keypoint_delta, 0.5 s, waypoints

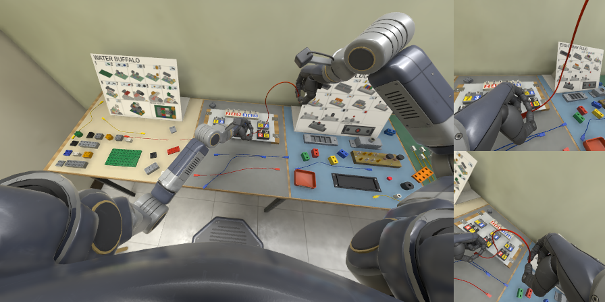R 227 356 391, -4 100 -5, -1 5 100, 0, tips 18 34 106, 19 55 109, 6 45 63, -10 42 56, -22 42 51. L 110 557 399, 74 67 -7, -9 0 -100, 0, tips 18 -36 107, 20 -51 108, 7 -45 63, -10 -43 56, -22 -42 51. Base. Camera 733, 0 87 49, 100 0 0

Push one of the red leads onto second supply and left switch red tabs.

R500500499500501505500500496t501507497i501493496m500500500r500500500l501500500 L500500500499500492501500510t499509500i498488500m500501504r500501501l500501502
